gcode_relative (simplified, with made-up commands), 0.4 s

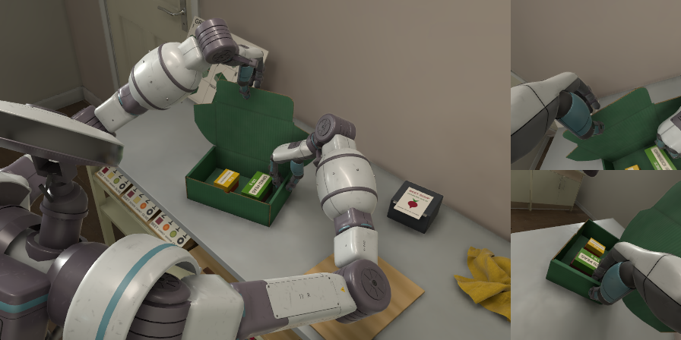R 793 -142 80, -1 4 -100, 2 100 4, 9, tips 22 42 153, 30 71 155, 6 72 154. L 849 3 339, 18 1 -98, -98 -1 -18, 31, tips 21 -32 153, 30 -83 154, 6 -84 155. Base. Camera -271 -556 1059, 70 34 -63, 45 -89 2

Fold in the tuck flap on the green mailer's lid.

T1 G91 G1 X0.0 Y0.0 Z0.0 A0.0 B0.0 C0.0 S0.0
T1 M100 (thumb) 2.0 17.3 -6.7
T1 M100 (index) -0.5 -11.1 -4.5
T1 M100 (middle) 0.4 -4.8 -2.4
T2 G91 G1 X-0.3 Y-0.1 Z-6.4 A0.0 B0.0 C0.0 S31.5
